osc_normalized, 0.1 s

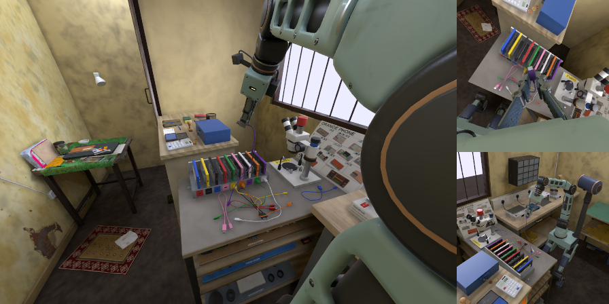R 473 -109 1238, 52 -2 -86, 61 -69 38, 15. Base. Camera 6 107 1391, 83 -27 -48, -31 -95 0

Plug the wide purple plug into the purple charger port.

[-0.012, -0.065, 0.080, -0.014, -0.044, -0.058, 1.00, 0.000, 0.000, 0.000]
